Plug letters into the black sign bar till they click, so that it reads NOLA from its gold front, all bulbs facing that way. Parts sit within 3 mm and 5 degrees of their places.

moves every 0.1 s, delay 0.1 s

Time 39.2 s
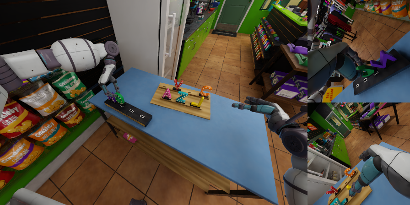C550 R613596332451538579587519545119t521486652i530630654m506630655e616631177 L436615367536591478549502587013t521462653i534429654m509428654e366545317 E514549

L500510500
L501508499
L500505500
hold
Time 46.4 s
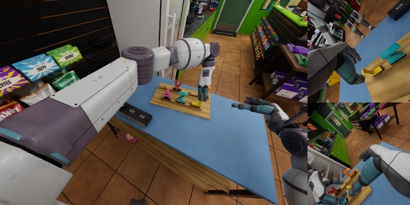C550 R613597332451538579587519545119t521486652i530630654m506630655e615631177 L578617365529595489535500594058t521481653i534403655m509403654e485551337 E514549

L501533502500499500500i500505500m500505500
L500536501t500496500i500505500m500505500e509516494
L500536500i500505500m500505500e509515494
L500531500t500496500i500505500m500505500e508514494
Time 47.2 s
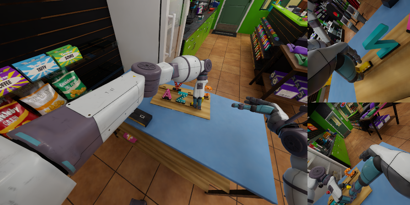C550 R613597332451538579587519545119t521486652i530630654m506630655e615631177 L578641365529595489535500594035t522471653i534416655m509415654e491562332 E514549

Lt500496500i500506500m500504500
L500500500t500495500i500506500m500504500
Lt500495500i500506500m500504500
Lt500495500i500506500m500504500
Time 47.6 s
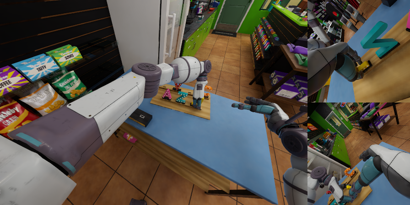C550 R613597332451538579587519545119t521486652i530630654m506630655e615631177 L579641365529595489535500594022t521465653i534425655m509420654e491562332 E514549

Lt500495500i500506500m500504500
Lt500498500i500501500m500504500
Lt500500499m500505500
Lm500505500
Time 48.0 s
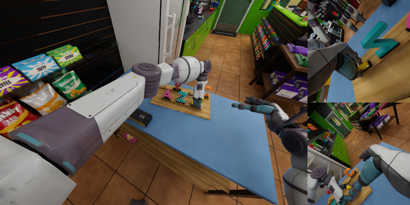C550 R613597332451538579587519545119t521486652i530630654m506630655e615631177 L579641365529595489535500594017t521463654i534427655m509425654e490562332 E514549

Lm500505500
Lt500494499i500504499m500500499
L500496500t501488498i499506498m500501498
L500489500t501483496i499508497m500503497
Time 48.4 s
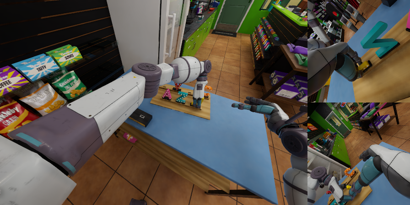C550 R613597332451538579587519545119t521486652i530630654m506630655e615631177 L579641365529595489535500594015t521463653i534428655m509427654e490562332 E514549

L500479500500497500500m500506497
L500471499500493500500
L499466499500487500500e472484515
L499465499499483500500m499506498e466483514
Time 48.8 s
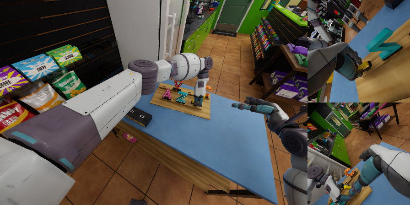C550 R613597332451538579587519545119t521486652i530630654m506630655e615631177 L579632365529595492528499596013t521461653i534428655m509426654e483557336 E514549

L498465500499480499500e462484514
L497466499499479499500e460486513
L492468498499479499500e454487512
L485471497499479499500e449489511
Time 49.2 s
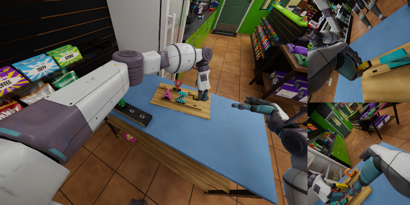C550 R613597332451538579587519545119t521486652i530630654m506630655e615631177 L578618365530595500501499600013t521461653i534428655m509426654e468551342 E514549

L477476497499479499500e444490509
L471481497499479499500e441491507
L468488497499479499500e438493503
L466494496499479499500e440495501
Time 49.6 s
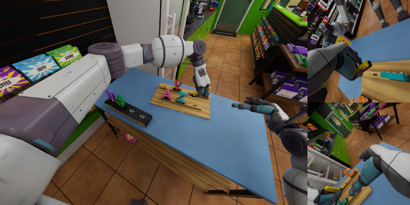C550 R613597332451538579587519545119t521486652i530630654m506630655e615631177 L569609364529595509472499596013t521461653i534428655m509426654e445547345 E514549

L466496496499479499500e443494498
L465499496499479499500t503486496e444494495
L465500497499479499500e447493493
L465503496499479499500e449493491
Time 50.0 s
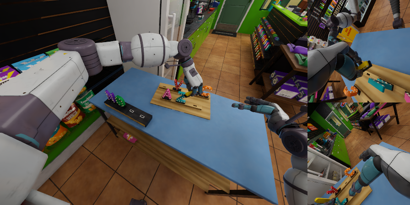C550 R613597332451538579587519545119t521486652i530630654m506630655e615631177 L555608363526595517445500583013t521461653i534428655m509426654e422543343 E514549

L466504496499479499500e451492489
L466504496500479500500
L467504497500479500500
L467506496500480500500
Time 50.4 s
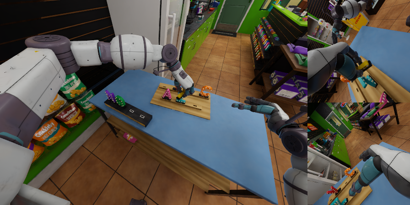C550 R613597332451538579587519545119t521486652i530630654m506630655e615631177 L541610362520595524423500563013t521461653i534428655m509426654e404539339 E514549

L467505497500480499500e462485485
L467505496500479499500
L467504496500479500500
L467505496499479500500
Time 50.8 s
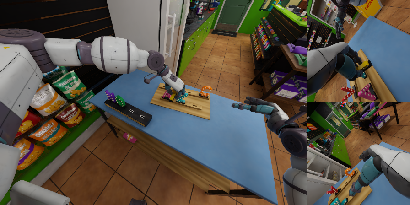C550 R613597332451538579587519545119t521486652i530630654m506630655e615631177 L527612361513595529408501538013t521461653i534428655m509426654e390533333 E514549

L467504497500479500500
L467506497500479500500
L467505497500479500500e473500483
L467505497500479500500
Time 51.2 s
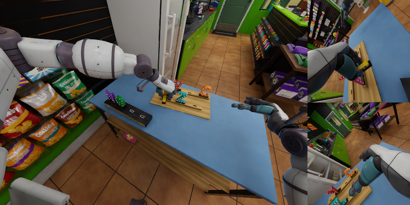C550 R613597332451538579587519545119t521486652i530630654m506630655e615631177 L514614360504595531400501510013t521461653i534428655m509426654e377532326 E514549

L468505497500479500500
L468505497500479500500
L467505497500479500500
L467505497500479500500
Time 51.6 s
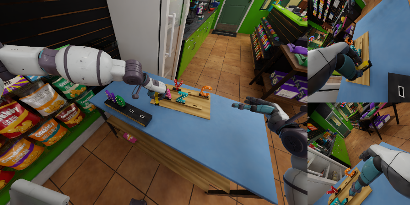C550 R613596332451538579587519545119t521486652i530630654m506630655e615631177 L500616359495595530402501480013t521461653i534428655m509426654e367536318 E514549

L467506497500479501500
L468505498501479501500e484507485
L468505498501479501500e483505485
L467505498500479500500i498509497e486505485
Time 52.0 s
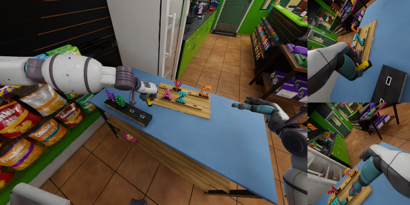C550 R613597332451538579587519545119t521486652i530630654m506630655e615631177 L486618358486595528412501453013t521461653i534428655m509426654e359540311 E514549

L467506497500479500500e485506485
L467506497500479501500e487505487
L468507497500480501500e489505488
L468509498500479501500e492505490
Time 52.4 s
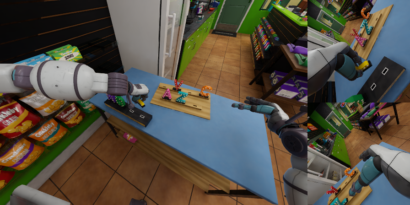C550 R613596332451538579587519545119t521486652i530630654m506630655e615631177 L473620357479595522430501429013t521461653i534428655m509427654e354542305 E514549

L470512498500481501500e493506491
L474515498500484501500e496506494
L481516499500489501500
L490513500501494501500
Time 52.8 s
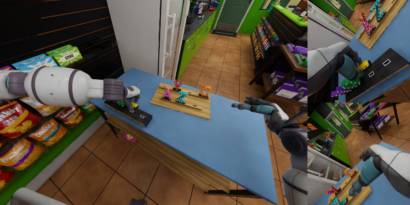C550 R613597332451538579587519545119t521486652i530630654m506630655e615631177 L461625356474595516449501414013t521461653i534428655m509427654e351545302 E514549

L497509500
L499505499
hold
L500500500
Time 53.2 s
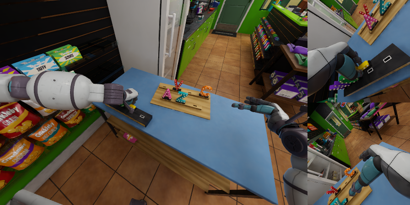C550 R613597332451538579587519545119t521486652i530630654m506630655e615631177 L459628356473595516452502412013t521461653i534428655m509427654e351546302 E514549

hold
hold
hold
L497507499
L495514499
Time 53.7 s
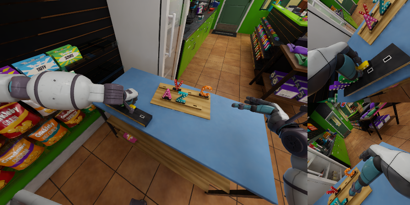C550 R613597332451538579587519545119t521486652i530630654m506630655e615631177 L459628356473595516452501412013t521461653i534428655m509427654e351546302 E514549

L496516499
L499513500
L500510500
L500508500501500500500
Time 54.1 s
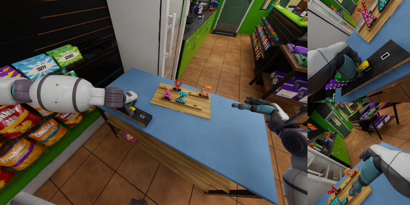C550 R613597332451538579587519545119t521486652i530630654m506630655e615631177 L458634356473595516452501412013t521461653i534428655m509427654e351548301 E514549

L500505500
hold
hold
hold
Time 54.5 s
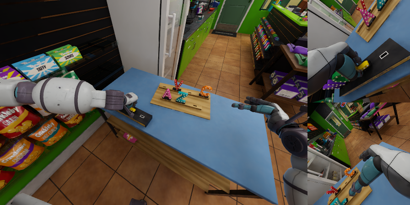C550 R613597332451538579587519545119t521486652i530630654m506630655e615631177 L458636356473595517452502412013t521461653i534428655m509427654e351549302 E514549

hold
L500503500t504478493i497513495m499510495
L500507500t505468488i496518493m499515493
L500511500t505467487m499515492
L500513500i497519493m499515493e502501503
L500515500i497518493e502502503
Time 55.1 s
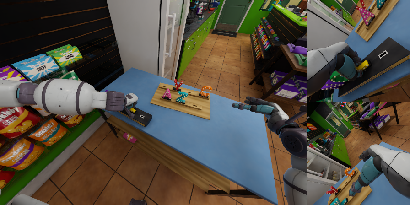C550 R613596332451538579587519545119t521486652i530630654m506630655e615631177 L458638356473595517452502412012t521460653i533429654m508428653e352550302 E514549

L499518500t505467487i497517494
L499518500
L499519500
hold
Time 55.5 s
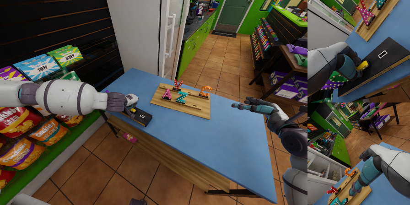C549 R613597332451538579587519545119t521486652i530630654m506630655e615631178 L458639357473595518452503412012t519461653i532430654m508428653e352550304 E514549

L498517500498501500500
L498510500
L498502500
L499496500
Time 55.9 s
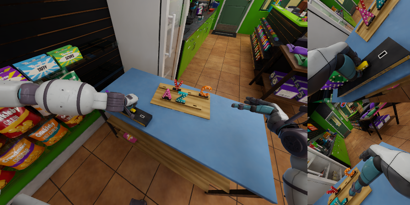C550 R613597332451538579587519545119t521486652i530630654m506630655e615631177 L458639356474595517452503412012t519461653i532429655m508428653e351550302 E514549

L499493500
L500493500
L500493500
hold
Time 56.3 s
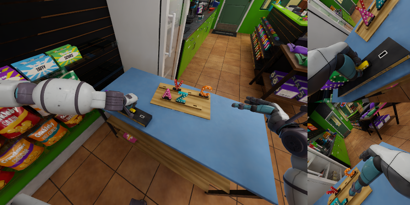C550 R613596332451538579587519545119t521486652i530630654m506630655e615631177 L458638355474595516451502413012t521460653i533428655m508428654e351549301 E514549

Lt503467487i498518493
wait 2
L500496500t501483495i498509497m500507497
L501498500t499500500i499500500m500500501
L501499500i499499500m500499500
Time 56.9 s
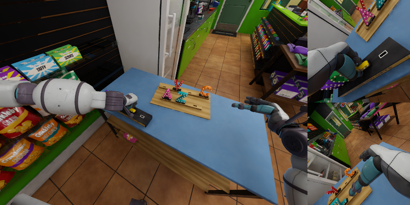C550 R613596332451538579587519545119t521486652i530630654m506630655e615631177 L458638356474595517451502413014t521462653i534428655m509427654e351550301 E514549

L500500499t500500499i499499500
Lt500500499i499499499m500499499
L500499500i500499500m500499500
L500493500t500504500i500495500m500495500
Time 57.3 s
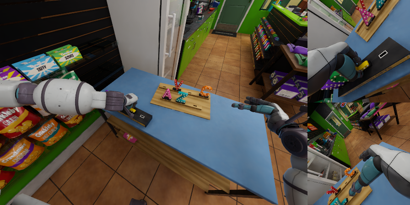C550 R613597332451538579587519545119t521486652i530630654m506630655e615631177 L458638356474595517451502413017t521463653i533426655m508425654e351550301 E514549

L500484500t500507500i500489500m500491500
L500472500t500510500i500488499m500489500e496487497
L501462500t500510500i500488499m500489500e495483497
L505454501t500510500i500489500m500489500e498482500
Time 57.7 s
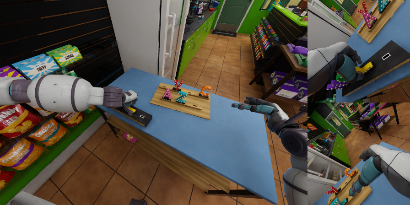C550 R613597332451538579587519545119t521486652i530630654m506630655e615631177 L458628356474595517451502413038t521473653i533414654m508414654e350545300 E514549

L512454504i500492500m501491500e506484508
L527463512501498502500t500503500i500495500e523488528
L542478518501497504500e543494547
L552491522502497506500e557500556
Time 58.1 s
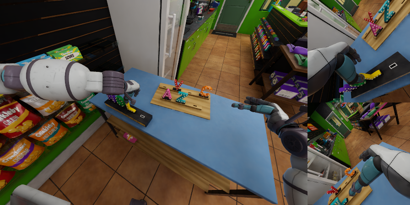C550 R613597332451538579587519545119t521486652i530630654m506630655e616631177 L468613360472594518453502412053t521479653i533406654m509405654e358541310 E514549

L554496524502497506500e561500553
L554498523503497506500e563501548
L553497522503497506500e565499543
L553498521502497506500e566499538
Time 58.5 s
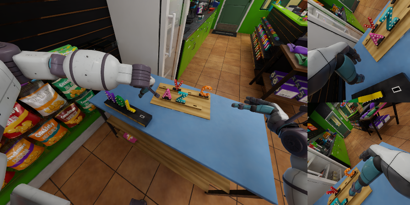C550 R613597332451538579587519545119t521486652i530630654m506630655e615631177 L488611369463591519457501410053t521479653i533405654m509405654e383541329 E514549

L553498522502497506500e565499532
L554498523503498505500e566498527
L553498523503498505500
L550500521503498505500
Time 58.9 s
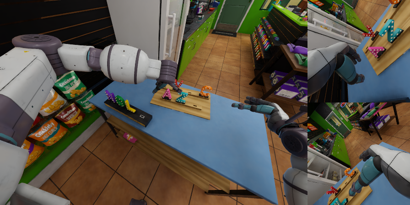C550 R613597332451538579587519545119t521486652i530630654m506630655e615631177 L509610378455587519461500408053t521479653i533405654m509405654e409540340 E514549

L546500519503497505500
L538505516502497505500e551501509
L529509512502498505500
L517511508502499504500
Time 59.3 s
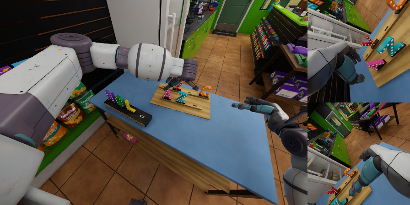C550 R613597332451538579587519545119t521486652i530630654m506630655e615631177 L525612384448583519465499406053t521479653i533405654m509405654e431541345 E514549

L507511504
L501506502
L500502500501500500500
hold
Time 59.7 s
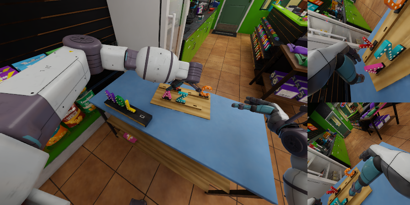C550 R613597332451538579587519545119t521486652i530630654m506630655e615631177 L527615386446582520465500406053t521479653i533405654m509405654e435542345 E514549

hold
hold
hold
hold
L499508501t500496500i500503500m500503500
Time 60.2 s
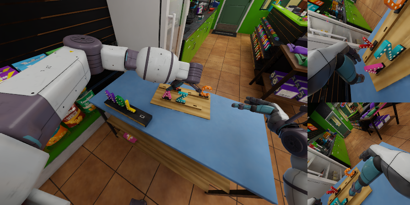C550 R613597332451538579587519545119t521486652i530630654m506630655e615631177 L527615385446582520465500406053t521479653i533405654m509405654e435543345 E514549

L499515502t500494500i500505500m500505500
L499521503
L500519504500500499500t500496500i500504500m500505500e503507500
L500520502t500497500i500504500m500505500e501509499
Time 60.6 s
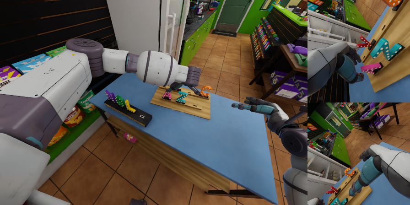C550 R613597332451538579587519545119t521486652i530630654m506630655e615631177 L527622386446582519466500406042t521473653i533410654m509410654e435546345 E514549

L500518501i500504500m500505500e502509499
L500514499t500497500i500504500m500505500
L500510500t500497500i500504500m500505500
L500505500t500497500i500504500m500505500
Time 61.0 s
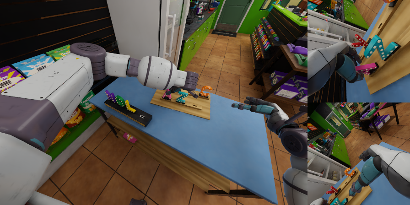C550 R613597332451538579587519545119t521486652i530630654m506630655e615631177 L527628387447582519465500406033t521470653i533415654m509417654e436549344 E514549

Lt500497500i500504500m500505500
Lt500497500i500504500m500505500
Lt500497500i500504500m500505500
Lt500496500i500504500m500505500
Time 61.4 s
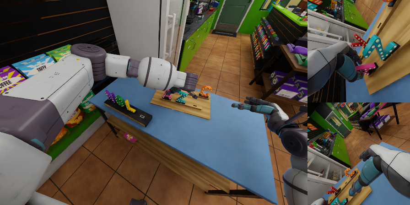C550 R613597332451538579587519545119t521486652i530630654m506630655e615631177 L527628387447582520465500406025t521467653i533420654m509423654e436550344 E514549

Lt500496500i500504500m500505500
Lt500496500i500504500m500505500
Lt500496500i500505500m500505500
Lt500501500i500505500m499500500
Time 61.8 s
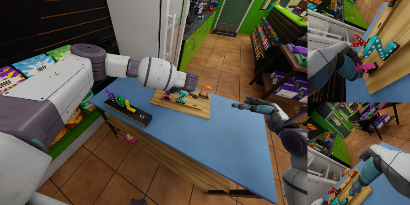C550 R613597332451538579587519545119t521486652i530630654m506630655e615631177 L527628387447582520465500406016t522463653i533425655m509428655e436550344 E514549

Li500505500
Lt500498500i500500499m500502499
L500496500t501491498i500501499m500505498
L500489500t501485497i499503499m500507498
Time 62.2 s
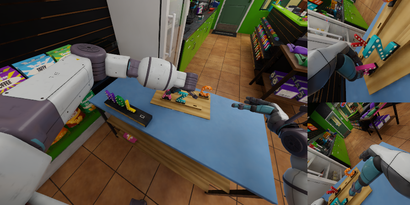C550 R613597332451538579587519545119t521486652i530630654m506630655e615631177 L527628387447582520465500406015t522464653i534427654m509428655e436550344 E514549

L496480496500501500500t501484496i499506498m499508497
L489474489500502500500e484484500
L479474479500503500500i499507497m499509496e473482499
L470479471500503500500i499507498e465485497
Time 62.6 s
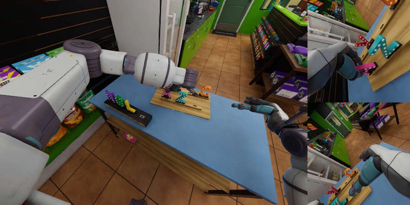C550 R613597332451538579587519545119t521486652i530630654m506630655e615631177 L523618383448582521463501407013t522462653i534427654m509429655e429544344 E514549

L464487465500504500500e460491494
L462489464500503501500e459491493
L461491463500503501500e461493491
L462493463499503501500e461494490
